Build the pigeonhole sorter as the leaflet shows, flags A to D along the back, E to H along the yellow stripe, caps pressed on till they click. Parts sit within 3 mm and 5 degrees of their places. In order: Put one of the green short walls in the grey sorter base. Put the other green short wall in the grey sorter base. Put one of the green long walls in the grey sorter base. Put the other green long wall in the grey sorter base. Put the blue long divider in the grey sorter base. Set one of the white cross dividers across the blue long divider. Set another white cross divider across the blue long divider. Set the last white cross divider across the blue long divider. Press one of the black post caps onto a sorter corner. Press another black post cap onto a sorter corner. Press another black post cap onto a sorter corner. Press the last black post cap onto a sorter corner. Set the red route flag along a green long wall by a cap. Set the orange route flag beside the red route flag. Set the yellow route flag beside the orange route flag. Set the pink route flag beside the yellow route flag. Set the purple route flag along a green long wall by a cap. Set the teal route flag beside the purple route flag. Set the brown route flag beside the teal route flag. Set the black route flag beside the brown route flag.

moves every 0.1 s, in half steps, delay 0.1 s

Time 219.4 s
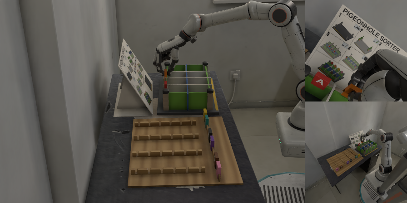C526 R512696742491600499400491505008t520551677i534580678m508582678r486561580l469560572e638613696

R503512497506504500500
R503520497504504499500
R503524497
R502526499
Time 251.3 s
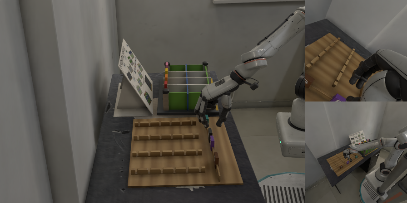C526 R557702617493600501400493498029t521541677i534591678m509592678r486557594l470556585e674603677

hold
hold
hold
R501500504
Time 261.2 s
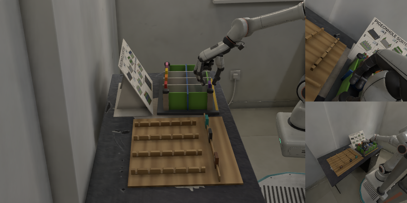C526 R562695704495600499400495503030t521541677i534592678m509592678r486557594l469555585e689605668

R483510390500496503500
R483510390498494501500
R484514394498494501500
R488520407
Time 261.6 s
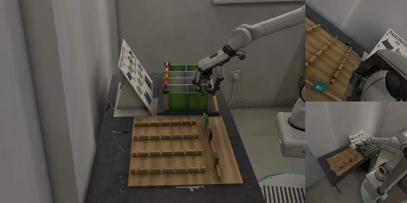C526 R559697680495600501400495500030t521541677i534592678m509592678r486557594l470556585e693606673

R490526429497498503500
R494528457
R498524480
hold
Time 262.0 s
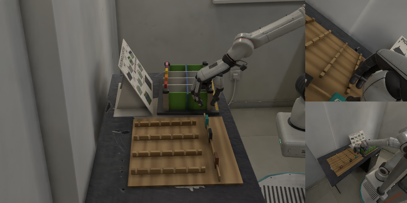C526 R557703664494600501400494498030t521541677i534592678m509592678r486557594l470556585e690605677

R502502499
hold
hold
R500514503500498500500
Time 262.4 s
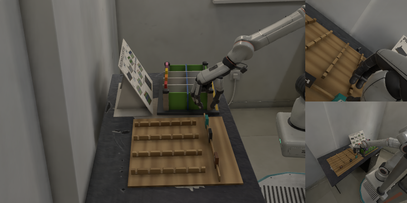C526 R557704663494600500400494498030t521541677i534592678m509592678r486557594l470556585e690605677

R503530503
R503544503
R501550502
R501552502
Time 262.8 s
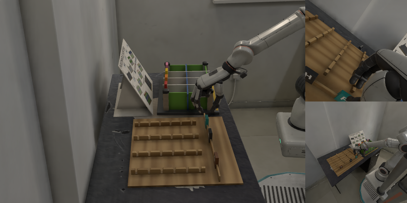C526 R557711663494600500400494497030t521541677i534592678m509592678r486557594l470556585e687605677

R501546502t500503500i500498500m500496500
R503534500t500506500i500496500m500494500
R500524500i500496500m500494500
R501512502t500505500i500496500m500494500
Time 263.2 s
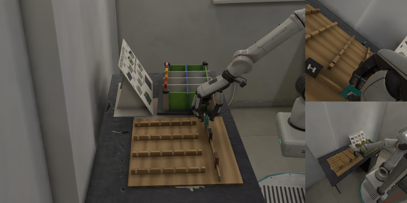C526 R557720663494600500400494497022t522545677i534589678m509587678r486557594l470556585e681604676

Rt500505500i500496500m500494500
Rt500505500i500496500m500494500
R500496500t500505500i500495500m500494500
R500486500t499500500i500495500m499499499
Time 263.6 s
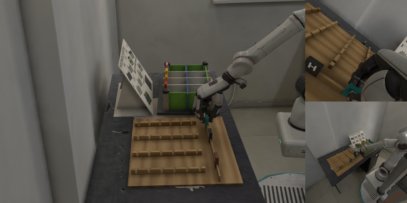C526 R557721664494600500400494497011t522550677i534584678m510581679r486557594l470556585e680604676

R500472500t500500499i500495500
R501458502t500505499i499500500m500496499
R501454502t501511497i499499499m500493498r500500498l500500498
R501458502t501516496i499497498m500492497r500500496l501500496
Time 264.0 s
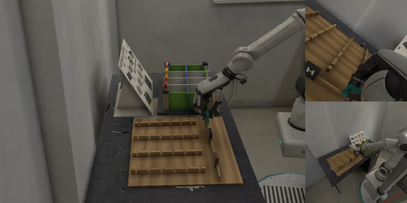C526 R557714663493600500400493498009t522550677i533582678m509579679r486557594l470556584e685604677

R500468500t501516496i499494498m499492497r500500496
R500482500r500500496l501501496
Rr500500496l501501496
Ri499493498m499491496r500500496
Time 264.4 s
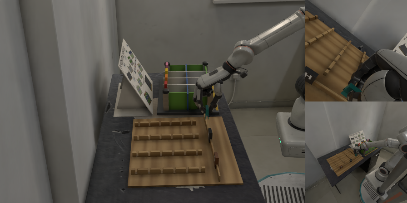C526 R557709663494600500400494498008t522551677i534582678m509579679r486557589l470556579e688605677

Rr500501496l500501497
R500496503t500514495r500501496l500501497
R501480507
R502462517m500492496r499501496l500501497
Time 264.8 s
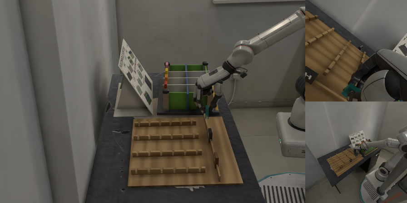C526 R557709664494600500400494497008t522551677i534581678m509579679r486558584l470558575e688605677

R500452545
R497452575
R497464596500498500500r500502499l500501499
R497476606500498500500
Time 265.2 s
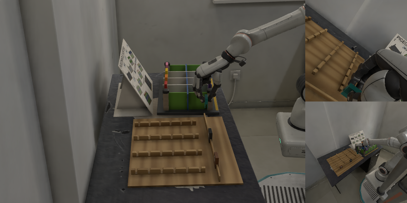C526 R556699675493600499400493497008t522551677i534581678m509579679r486558580l469559573e691605675

R497484612
R497486612r499502499
R499488610502498499500
R500488612
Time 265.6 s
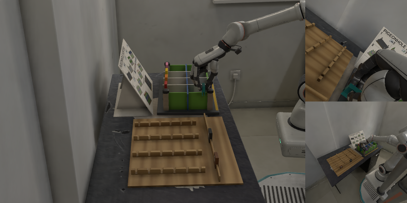C526 R555696698493600498400493496008t522551677i534581678m509579679r486561579l469560572e686605671

R503488609
R507488608502500499500
R514488610
R523488605500498500500
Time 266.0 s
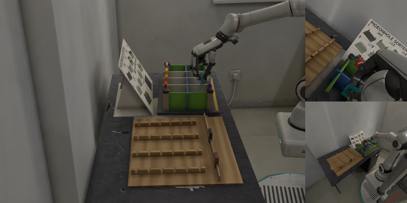C526 R556693722493600498400493495008t522551677i534581678m509579679r485561579l469560572e676604674

R538494586
R548504567
R537516539
R522526518
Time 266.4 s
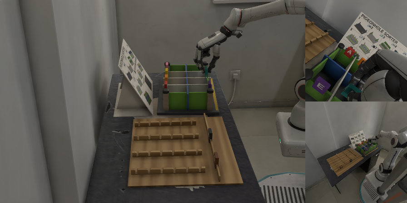C526 R564692740492600497401492494008t522551677i534581678m509579679r485561579l469560572e671603678

R508520503
hold
hold
R502506499500502500500
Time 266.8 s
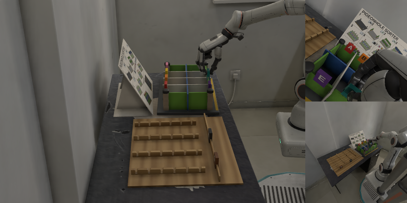C526 R565695741493600497400493494008t522551677i534581678m509579679r485561579l469560572e671604678

R503516500
R504524499
R503526500
R500524500
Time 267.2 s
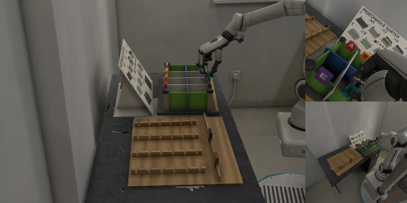C526 R566699741493600497400493495008t522551677i534581678m509579679r485561579l469560572e670604679

R500520500
R502512499
hold
hold
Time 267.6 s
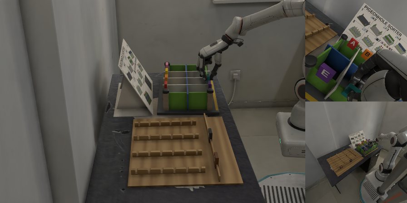C526 R566703741493600497400493495008t522551677i534581678m509579679r485561579l469560572e669604680

hold
Rt500511497i499495498m500495498
Rt500504499i500498499m500498499
Rt500499500i500501500m500501500
R500500500498500501500t500499500i500502500
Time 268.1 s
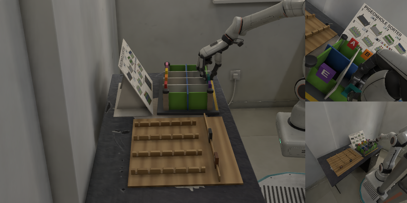C526 R566703741493600497400492495009t522550677i534581678m509580679r485561579l469560572e669604680

Rt500498500i500502500m500502500
Rt500498500i500502500m500502500
Rt500495499i500505500m500507499r500499502l500499502
Rt500492499i500509500m500511499
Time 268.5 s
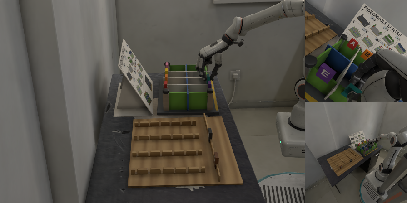C526 R566703741492600497400492495015t521547677i534584678m509582679r485561579l469560572e669604680

Rt500495499i500507500m500509499r500497508l501497507
Rt500498500m500504500r500498505l501499504
Rr501496506l501498507
Rr501498505l501499506
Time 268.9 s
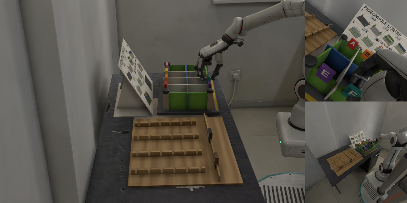C526 R566703741492600497400492495029t521541676i534592678m509592678r486558586l469557578e669604680

R502496499l501498504
R502478499r500500503l501500502
R500458494r499501502l500500501
R499454466502500499500r499501502l500500501
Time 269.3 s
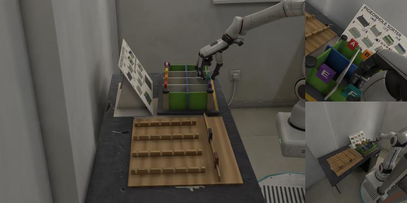C526 R566701741492600497400492495029t521541676i534592678m509592678r487556591l470555583e669604680

R496462432
R493478405
R494494393
R494502388500500500500
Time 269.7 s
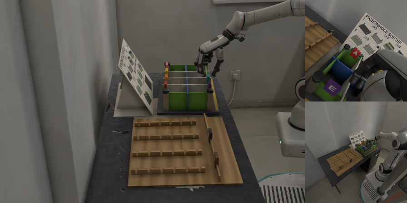C526 R565694728493600498400493495029t521541676i534592678m509592678r486557593l469555584e677604672

R495502385
R494502388500500500500
R493502389
R493502389498500501500
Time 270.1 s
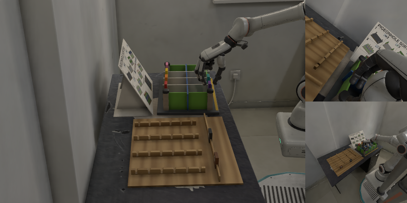C526 R564695704493600499400493496029t521541676i534592678m509592678r486557593l469555584e690606667

R493504386
R494504388
R495502385
R495502385
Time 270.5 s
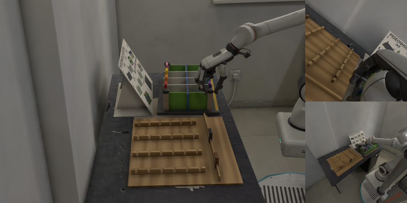C526 R563696680493600500400493496029t521541676i534592678m509592678r486557593l469555584e698607672

R493504386497500500500
R493504386
R494504388
R494504388497500500500
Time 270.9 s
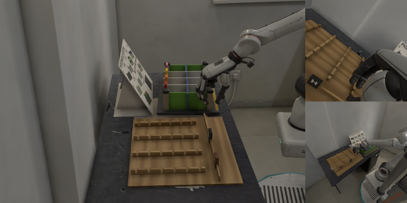C526 R561696652493600500400493496029t521541676i534592678m509592678r486557593l469555584e694606681

R494504388
R493504389497500500500
R494504388
R494506391497500500500
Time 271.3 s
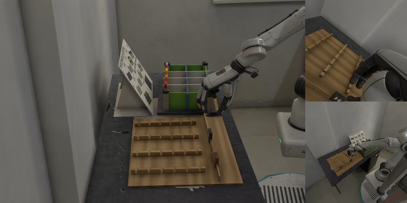C526 R560697630493600501400493497029t521541676i534592678m509592678r486557593l469555584e685604682

R494504391
R494504391499500498500
R496506392
R496512402
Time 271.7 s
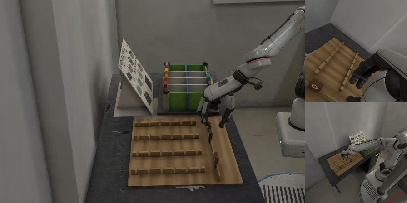C526 R559698603494600501400494498029t521541676i534592678m509592678r486557593l469555584e668604671

R497518415
R498522443498500501500
R499522472
R498514491
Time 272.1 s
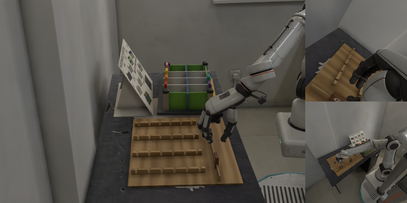C526 R558702587494600502400494498029t521541676i534592678m509592678r486557593l469555584e661605664

R500504500497500500500
hold
hold
hold
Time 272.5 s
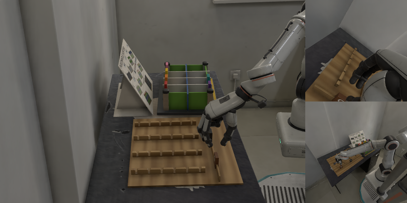C526 R558704586494600501400494498029t521541676i534592678m509592678r486557593l469555584e660605662

hold
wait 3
R503512503
R503528503
R503544503
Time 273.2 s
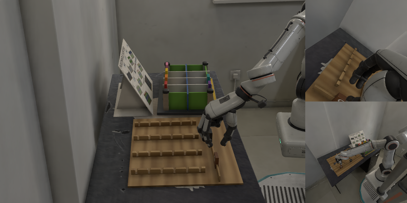C526 R558705586494600501400494498029t521541676i534592678m509592678r486557593l469555584e660605662

R501550504
R501550504
R501544502t500502500i500497500m500497500
R501536502t500505500i500495500m500494500
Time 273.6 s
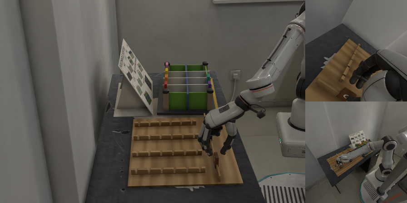C526 R558715587494600501400494498029t521541676i534592678m509592678r486557593l469555584e658606660

R501524502i500495500
R501512502t500504500i500495500m500494500
R501502502t500504500i500495500m500494500
Rt500504500i500495500m500494500
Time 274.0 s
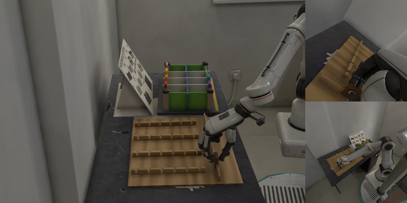C526 R558721587494600501400494498018t522546676i534586678m509585678r486557593l469555584e656607657

R501496502t500504500i500495500m500494500
R501486502t500501500i500495500m499499499
R501470502i500499500m499498499
R501458502t500506498i499498499m499496498r500501499l501500499
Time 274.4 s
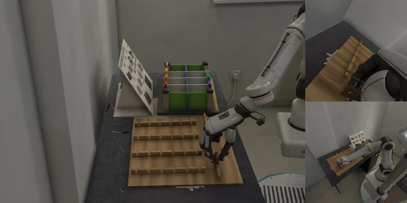C526 R558720587494600501400494498011t522548677i534580679m509580679r486557593l469555584e656607658

R501454502t501512497i499497498m500494498r500500496l501501496
R500456500t501514496i499494498m500494498r500500496
R501466502r500500496l501501496
R501482502m500493497r500501496l501501497
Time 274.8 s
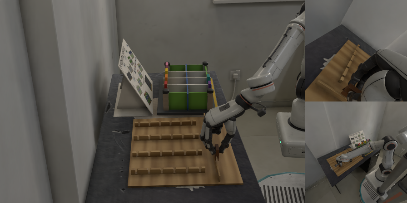C526 R558711587493600501400494498009t522550677i534580678m509580678r486557590l470556581e659606661

Rr500501496l501501497
Rm499493497r500501496l500501497
hold
R500496503r500501496l500501497
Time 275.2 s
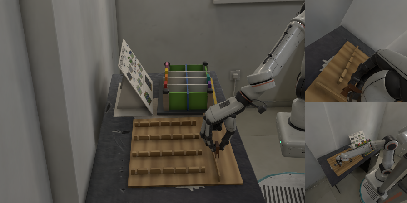C526 R558709587494600501400494498008t522550677i534580678m509579678r486558584l470558577e659606661

R499480508
R500462518r500501497l500501497
R499454544r499502498
R495456571
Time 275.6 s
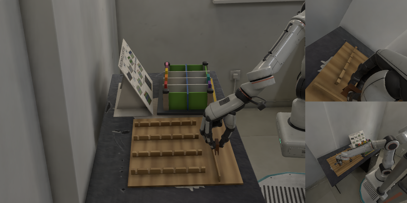C526 R558704589494600501400494498008t522550677i534580678m509579678r486559581l469559573e663605666

R493470592
R493482604
R493490610
R492492609
